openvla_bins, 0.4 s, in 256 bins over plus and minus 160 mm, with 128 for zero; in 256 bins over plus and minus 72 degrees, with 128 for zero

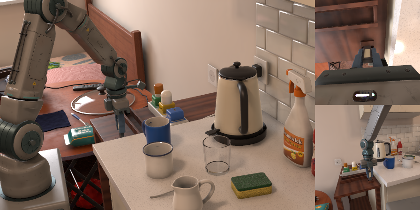R -128 79 1828, 7 92 39, 35 34 -87, 21. Camera 814, -7 -92 -39

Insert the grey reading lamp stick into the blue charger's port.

138 95 120 128 128 128 26
